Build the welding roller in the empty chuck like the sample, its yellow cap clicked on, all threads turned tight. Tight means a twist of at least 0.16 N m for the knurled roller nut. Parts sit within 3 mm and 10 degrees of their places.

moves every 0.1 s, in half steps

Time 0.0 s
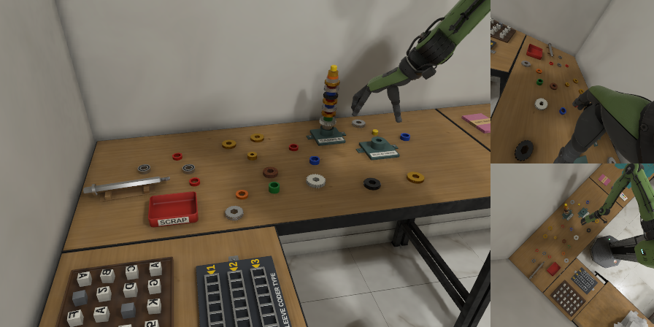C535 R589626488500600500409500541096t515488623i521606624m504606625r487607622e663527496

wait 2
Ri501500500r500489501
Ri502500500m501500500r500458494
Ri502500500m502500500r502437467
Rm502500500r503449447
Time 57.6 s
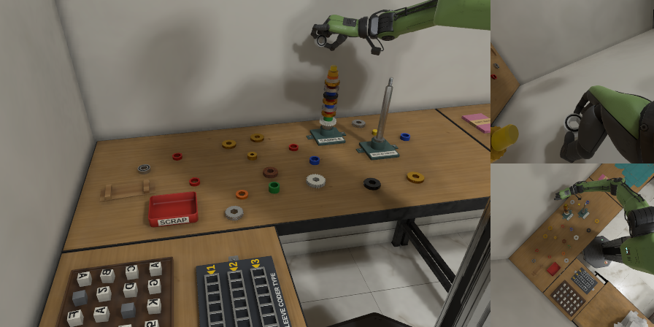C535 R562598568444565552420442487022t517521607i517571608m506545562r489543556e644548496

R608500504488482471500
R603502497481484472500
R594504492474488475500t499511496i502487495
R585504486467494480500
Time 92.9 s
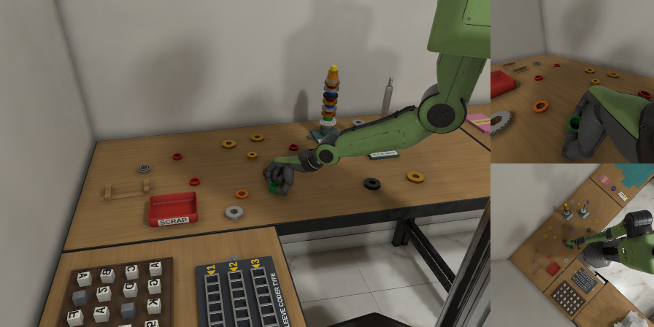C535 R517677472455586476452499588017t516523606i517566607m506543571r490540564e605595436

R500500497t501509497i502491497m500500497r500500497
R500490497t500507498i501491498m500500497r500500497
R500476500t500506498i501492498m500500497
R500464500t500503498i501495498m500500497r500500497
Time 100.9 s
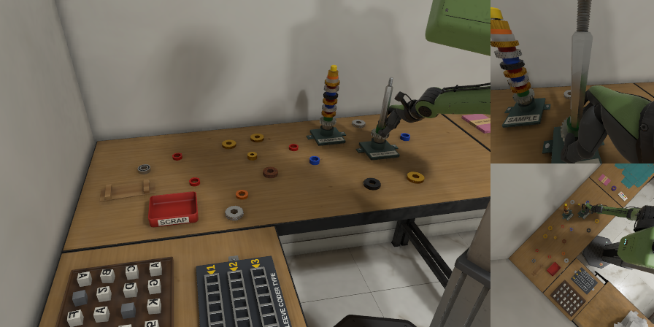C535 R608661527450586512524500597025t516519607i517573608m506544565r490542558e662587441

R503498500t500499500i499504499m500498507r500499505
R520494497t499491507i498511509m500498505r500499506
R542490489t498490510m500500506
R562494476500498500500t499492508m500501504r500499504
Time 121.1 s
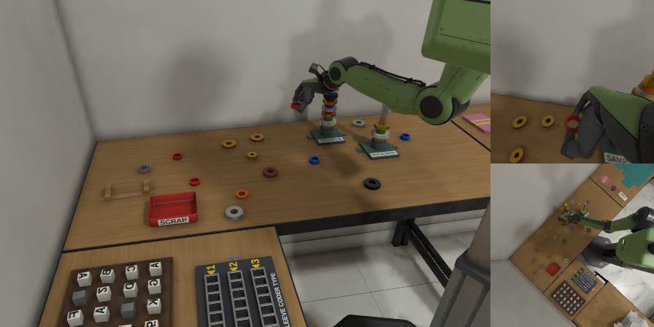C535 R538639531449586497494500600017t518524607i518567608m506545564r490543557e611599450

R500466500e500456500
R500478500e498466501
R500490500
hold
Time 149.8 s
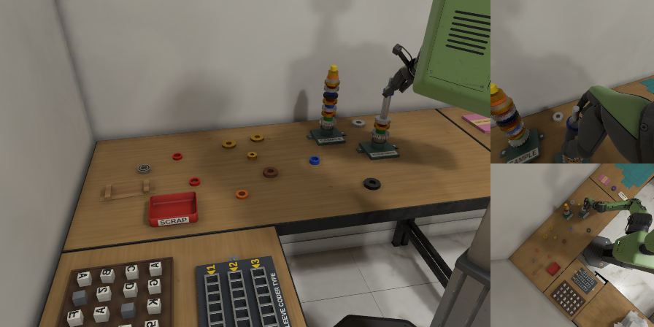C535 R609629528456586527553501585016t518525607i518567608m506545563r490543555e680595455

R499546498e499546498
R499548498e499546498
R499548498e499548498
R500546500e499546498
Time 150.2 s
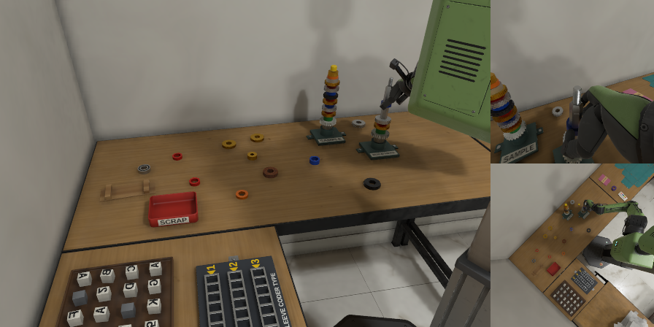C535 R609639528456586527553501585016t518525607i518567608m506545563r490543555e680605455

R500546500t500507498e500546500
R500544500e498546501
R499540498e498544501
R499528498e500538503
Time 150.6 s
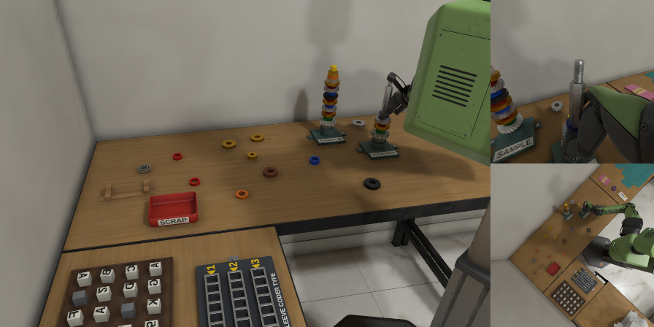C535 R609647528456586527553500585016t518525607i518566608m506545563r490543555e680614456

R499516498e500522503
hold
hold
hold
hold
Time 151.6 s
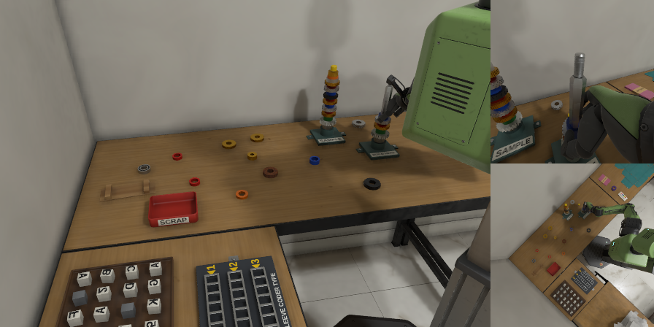C535 R608649528456586528553500585017t518524607i518568608m506545563r490543555e680617456

Rt499494500i499507499m500500502r500499502
Rt499496500i499506500m500499506r500499505
Rt499499500i499503500r500498508
R506498498t499496501i499505501m500500506r500498506
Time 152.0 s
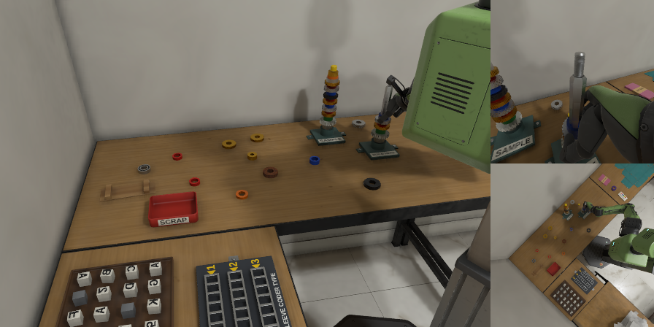C535 R608649528456586527553500585026t517518607i517575608m506544568r490541560e680617456

R522494489500502500500t498491509i498510510m500500506r500499505
R537490479502504499500r500500503
R548488474500502497500
R552492476501498492500t499498502i500501501m500500501
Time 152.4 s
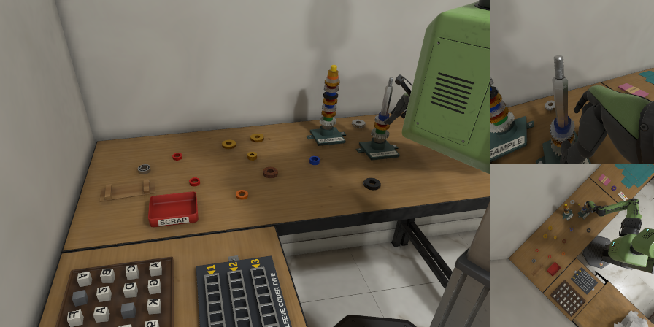C535 R616647524458586529555499584040t515509616i515585618m506544573r490540565e690605459

R558502487499494478500t500499501m500500501
R558506504500494467500
R553492527505496464500
R543472547510500467500
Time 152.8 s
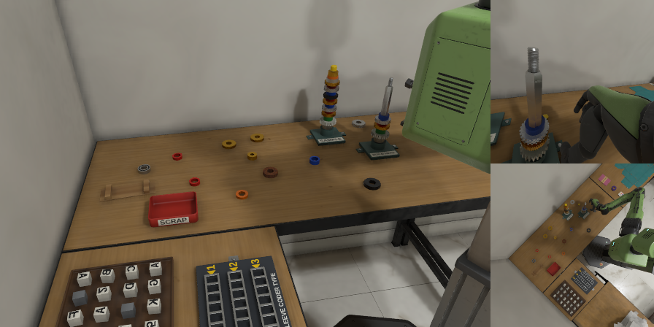C535 R628647525474592529550487585041t515509617i515585617m506544574r490541566e696586469

R527452565516504475500
R509438578521506484500
R496432584522504493500
R483432583520500500500
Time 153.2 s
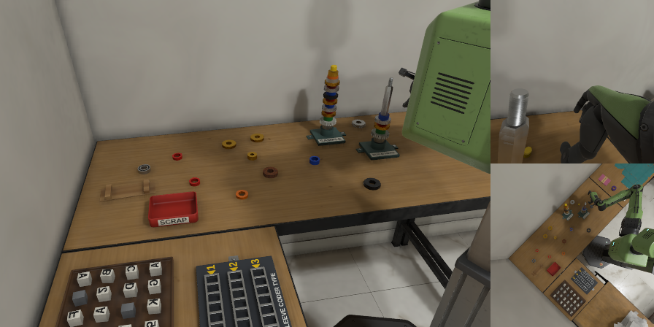C535 R631635541487590542550470581041t515509617i515585617m506544574r490541566e693585475

R469436581517494502500
R453440573514490505500
R436442558512486509500
R423442544510484510500
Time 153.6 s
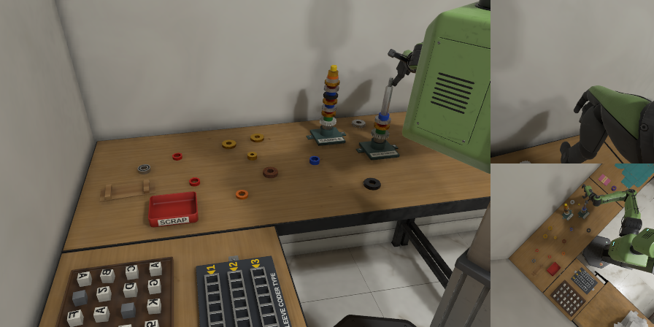C535 R621623557481585549546463581041t515509617i515585617m506544574r490541566e684597477

R415440527509484508500
R412440509506484508500
R411440495502486509500
R410440483500486510500
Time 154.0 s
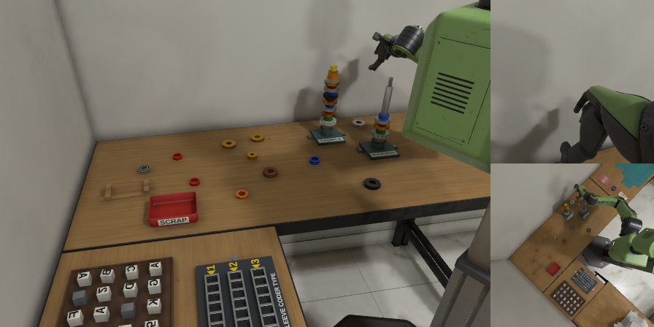C535 R602610560471582549539463584041t515509617i515585617m506544574r490541566e665613481

R412444474497486510500
R412448466493486508500
R411456462490484507500
R405468461488480507500
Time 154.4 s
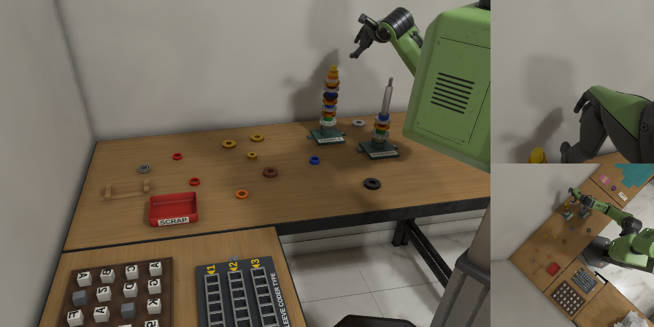C535 R583599553461582542532469590041t515509617i515585617m506544574r490541566e640621484

R401482462486476505500
R399498469486476505500
R396514478485474504500
R398530487487476502500
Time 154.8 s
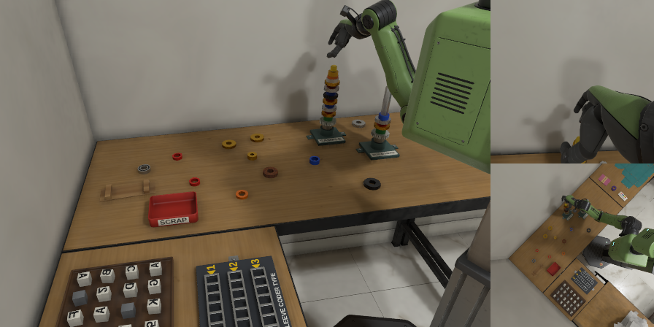C535 R565598546452583528518478596041t515509617i515585617m506544574r490541566e616623482

R402544496488478501500
R408558504490480503500
R413568511491484502500
R420576513492486503500
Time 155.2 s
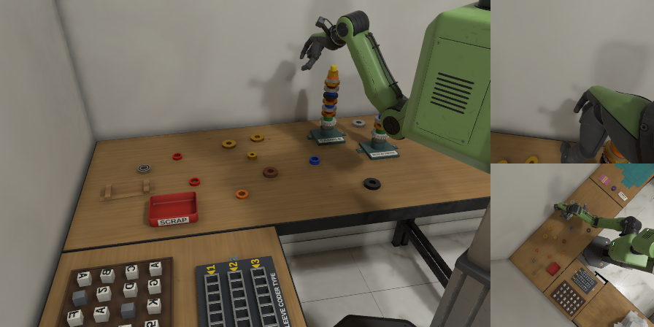C535 R542610546448585511501488599041t515509617i515585617m506544574r490541566e602624476

R429582516494490502500
R439588516494494502500
R448594514494496502500
R455600514495498504500
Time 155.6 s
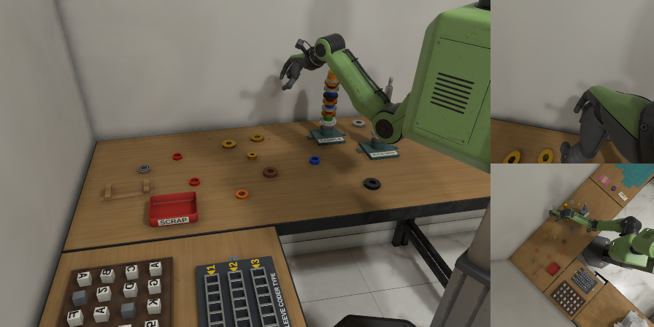C535 R528628549447585503495493600041t515509617i515585617m506544574r490541566e597624472

R464604512495498504500
R473608511496500501500
R480608507496502501500
R487604502495502504500
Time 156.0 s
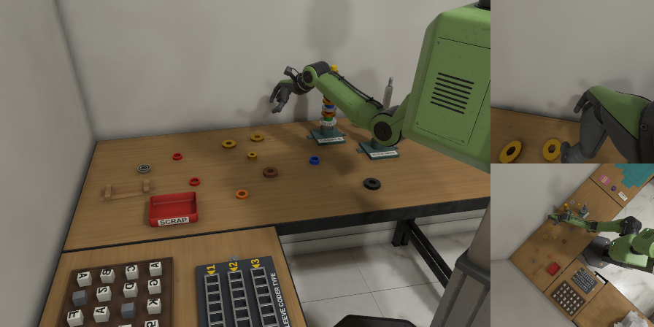C535 R520650550446584499494497600041t515509617i515585617m506544574r490541566e595625470

R492592499497502502500
R496576495497502502500
R499556496
R503538498
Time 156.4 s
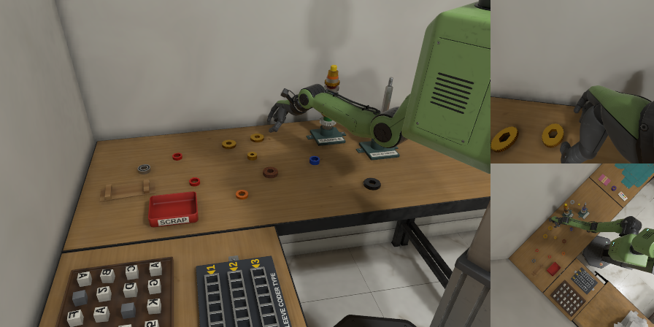C535 R519667550444583498495499600041t515509617i515585617m506544574r490541566e595625469

R503516500499500498500
R503504500
hold
hold
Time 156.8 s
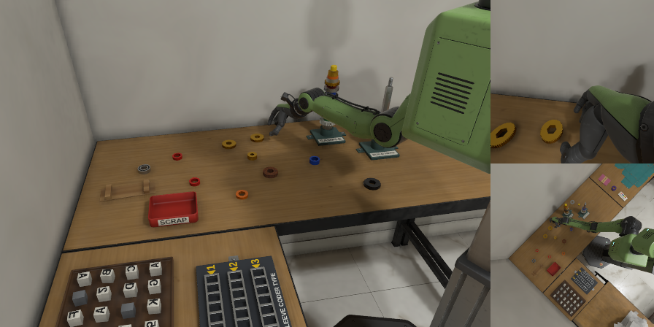C535 R519669549445583497495500600041t515509617i515585617m506544574r490541566e595625469

hold
R500500500
R497500500
R480502497500498500500
R461506495500494500500
R452512493500492500500
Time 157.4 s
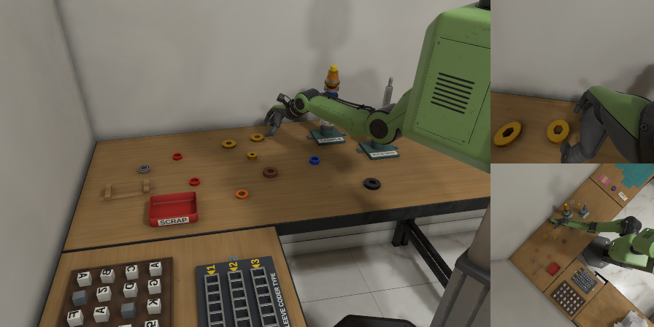C535 R514670549445583496492500600041t515509617i515585617m506544574r490541566e592623470

R456516495500494500500
R470518497500496500500
R483520498500498500500
R492520499500498500500
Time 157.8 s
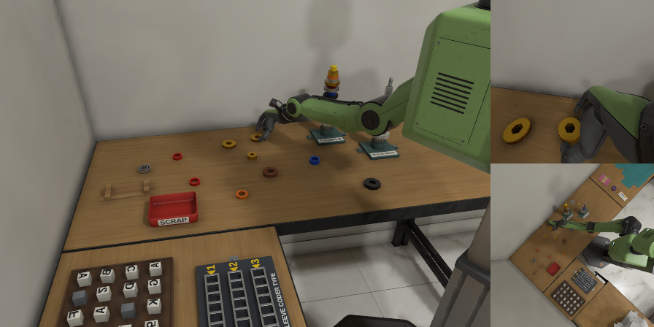C535 R508674548445583494489500599041t515509617i515585617m506544574r490541566e586618473

R494516499
R497514500
R500510500t500501498i500498496
R498508501t500503499i500498500
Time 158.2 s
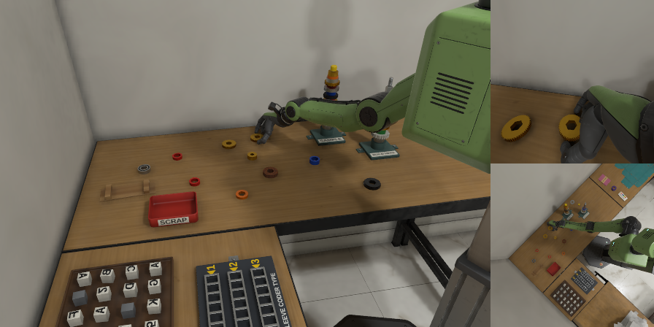C535 R508677548445583494489500599039t515509616i515583615m506544574r490541566e585617474

R497512500t500506499i500495500m500500499r500500499
R496512498t500511498i501490499m500500497r500500497
R496514498t500513498i501487497
R499514498m500500497r500500497
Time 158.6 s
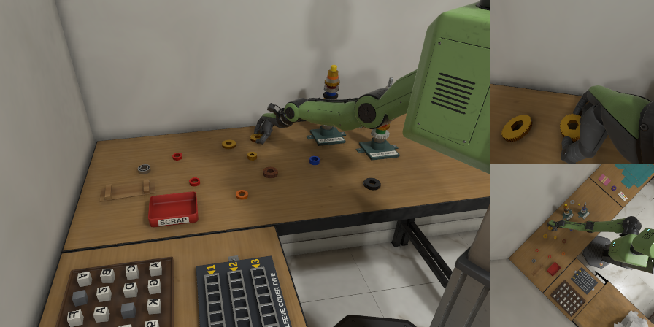C535 R507678548445583494489500599029t516516614i515576615m506544572r490541563e584615476

Rt500509498m500500497r500500497
Ri501494498m500500497
Rt499508498m500500497r500500497
Rt499508498i501494498m500500497
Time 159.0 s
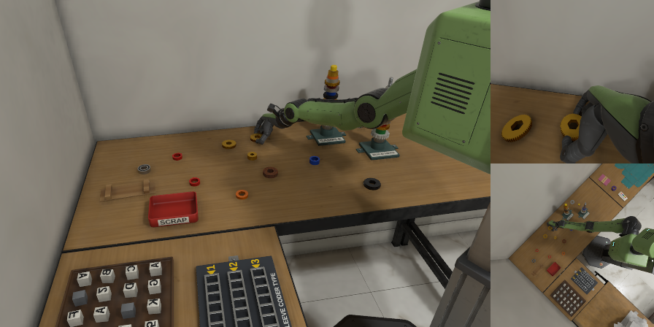C535 R507678548444583494489500599029t517516613i516576614m506544568r490541560e584615476

R502502499t499508498i501493498m500500497r500501497
R502490499
R502472499t499508498i501493497m500500497
R500456500t500508498r500501499
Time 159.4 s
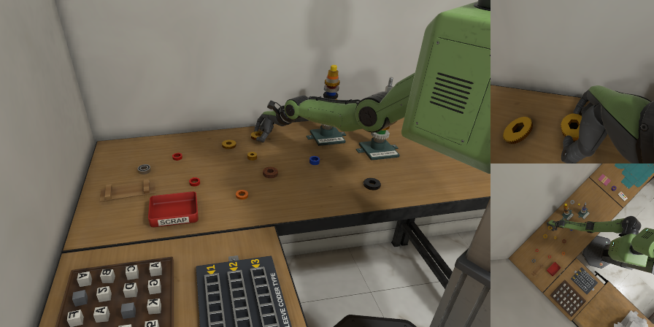C535 R507674548445583493489500599028t515517612i516576613m506544564r490542557e585617474

R499454498500498500500
R499460498m500501499
R500476500
R500492500
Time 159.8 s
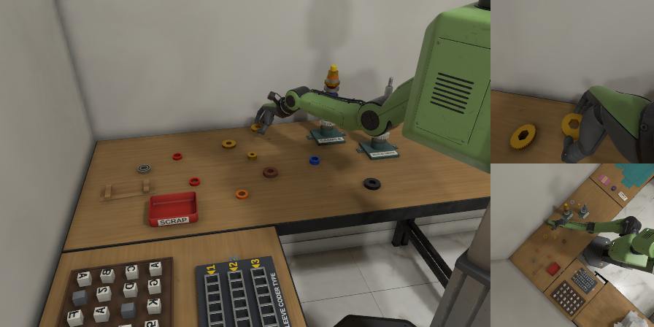C535 R507668548445583493488500599029t515517612i516577612m506545563r490542556e586619472

hold
hold
R516490491504500502500t502507498r499501499
R534482482508500501500
R552476473511500502500
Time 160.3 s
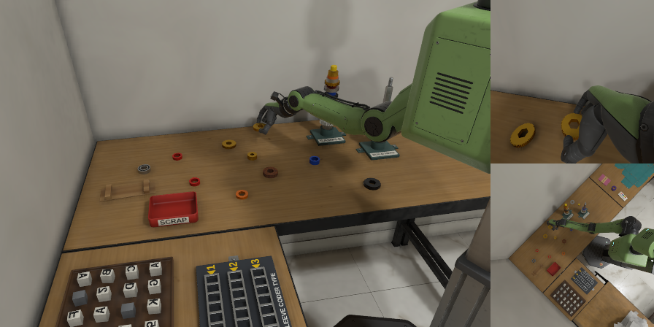C535 R510666546445583495488498599029t516517611i516577612m506545563r489543556e589623469

R559468465512500503500
R569464458512500503500
R573460455514502505500
R581456448515502504500
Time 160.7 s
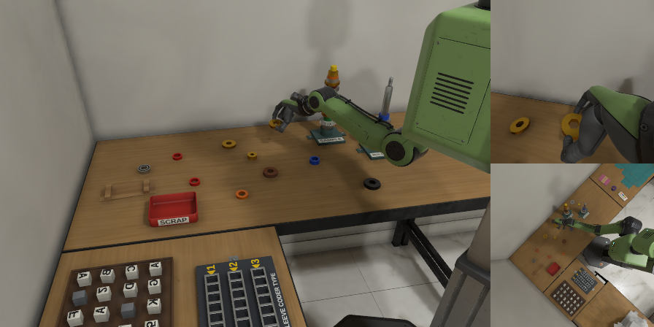C535 R525659538443582504489488599029t516517611i516577612m506545563r489543555e602634456

R585454446515502504500
R586454445515502504500
R589456448515504504500
R591454451516504505500
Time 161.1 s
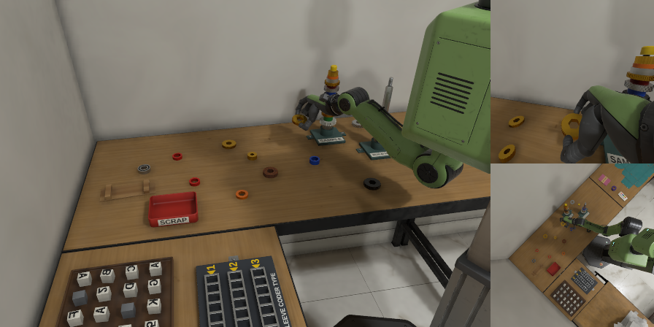C535 R543649527441580514491477597029t516517611i516577612m506545563r489543555e619640443

R591454454516502505500
R593452457518502504500
R591450461519498506500
R587446466519494506500
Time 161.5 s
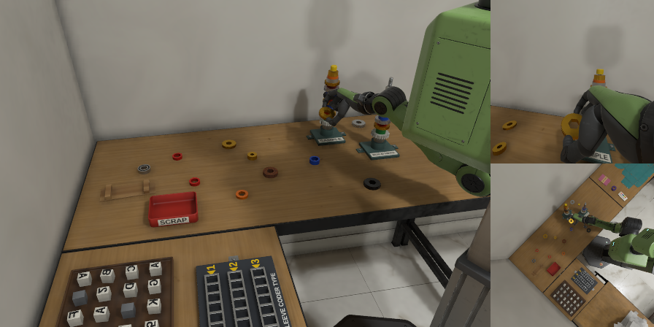C535 R561641520439576524493466594029t516517611i516576612m506545563r489543555e644639436

R581444471518486504500
R564450479514480502500
R546456485509476498500
R531462491505474496500
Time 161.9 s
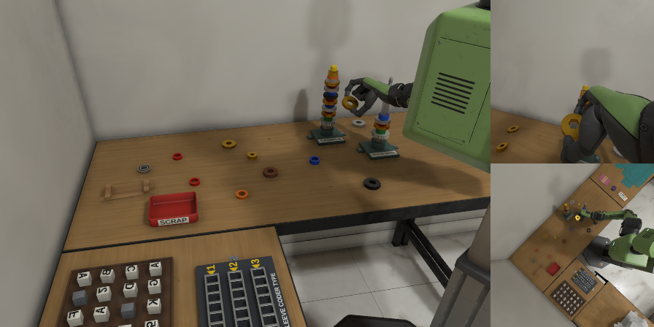C535 R577628514434571524482454587029t516517611i516576612m506545563r489543555e678622448

R518466497504472495500
R510470503501470494500
R505472506498468491500
R501474512496464491500
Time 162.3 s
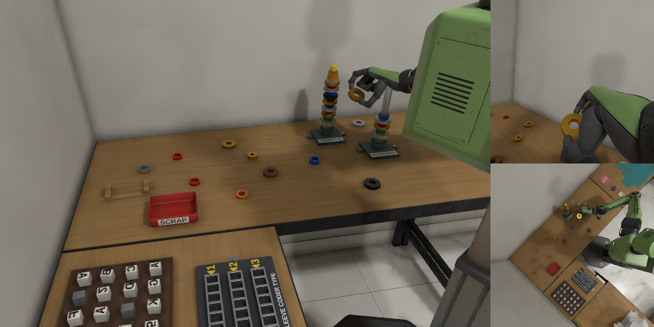C535 R580622513434574510461455580029t516517611i516576612m506545563r489543555e693592470

R498474517496464491500
R497474522496464491500
R501474524493464490500
R506472525491464492500
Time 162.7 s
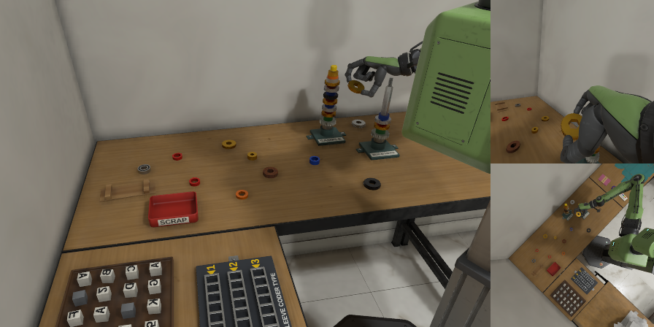C535 R580617516438578492441460570029t516517611i516576612m506545563r489543555e690563486

R512470526491464492500
R519468526491464492500
R526466525491466492500
R532464523492466489500
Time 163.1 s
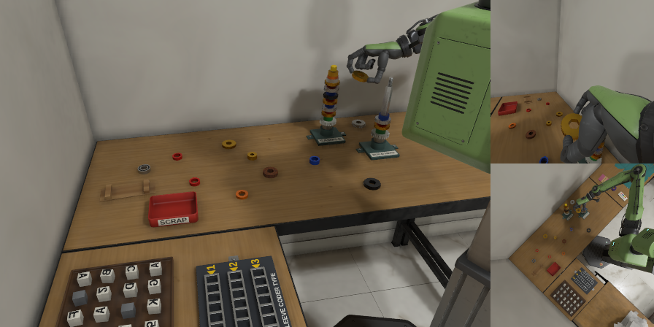C535 R584610521450581469420470552029t516517611i516576612m506545563r489543555e683545493

R540464520489466486500
R545468516490466483500
R548476514491468482500
R551490511493468480500
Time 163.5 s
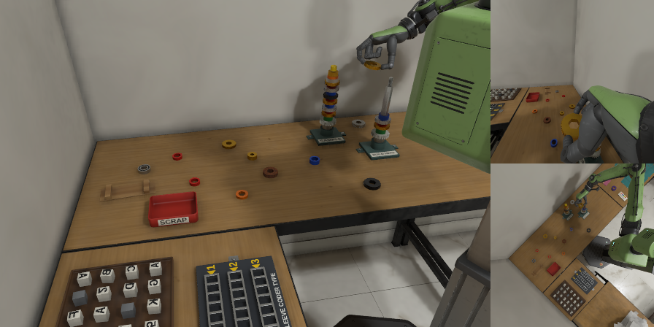C535 R594604525469583453407484533029t516517611i516576612m506545563r489543555e674533497

R553504507493468480500
R550520503495470484500
R544532499496474485500
R536532498499478488500
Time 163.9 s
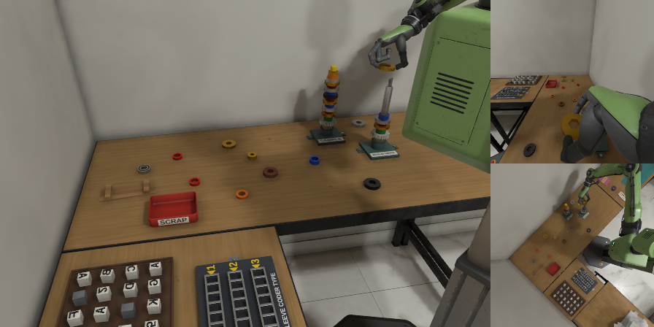C535 R606608526490583445401496512029t516517611i516576612m506545563r489543555e665529501

R523524498500484493500
R512512499
hold
hold
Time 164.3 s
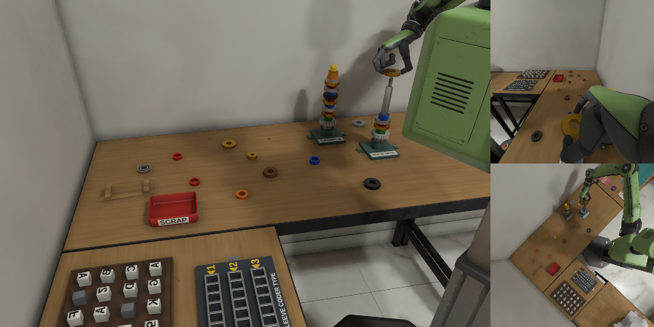C535 R609611525497583445400499505029t516517611i516576612m506545563r489543555e662530503

R499500498
hold
R499506498e498506501
R500518500e498518501
R500532500e498532501
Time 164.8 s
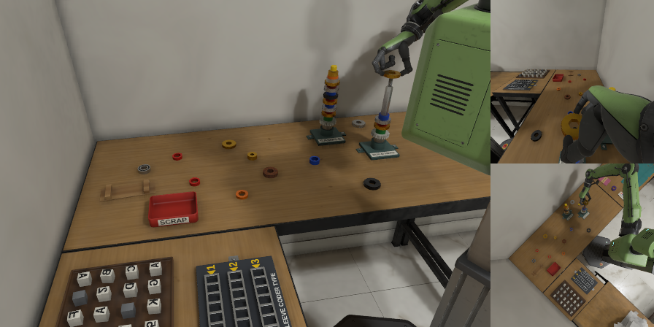C535 R609613525497583445400500505029t516517611i516576612m506545563r489543555e662531503

R500544500e498542501
R498552501e498546501
R498550501t502508498i500493497e498546501
R498546501e498544501
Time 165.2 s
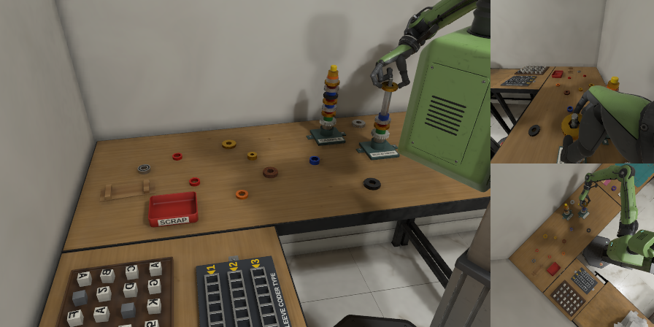C535 R609623525497583445400500506029t516517611i516576612m506545563r489543555e662541503

R498546501e498544501
R498546501e498544501
R498544501e498544501
R497546500e498544501
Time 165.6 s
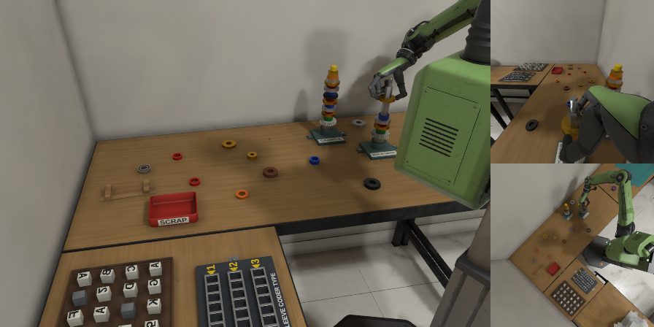C535 R609633525497584445400500506028t518517611i515577611m506545563r489543555e662551503

R497546500e498544501
R498546501e498544501
R498540501e498542501
R498532501e499540498
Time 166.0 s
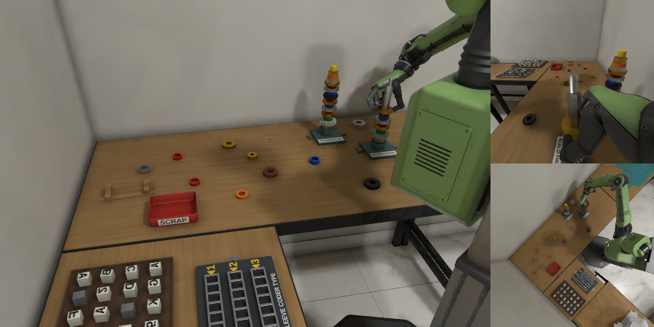C535 R609642525497584445400500506028t518517611i515577611m506545563r489543555e662561503

R499520498e499528498
R499506498
Rt499507498i501493498
hold
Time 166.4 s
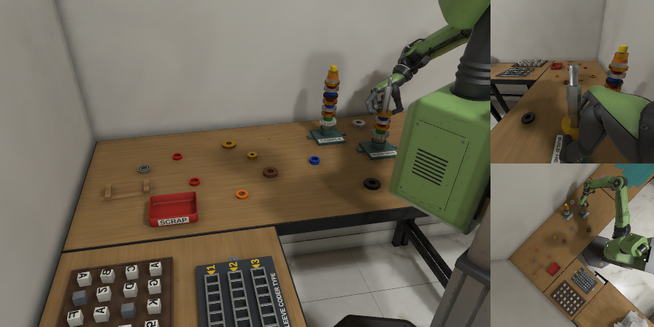C535 R609645525497583445400499505029t518517610i516576611m506545563r489543555e662564503

hold
Ri501494499
Rt500503500i500498500
Rt500500501i500500501
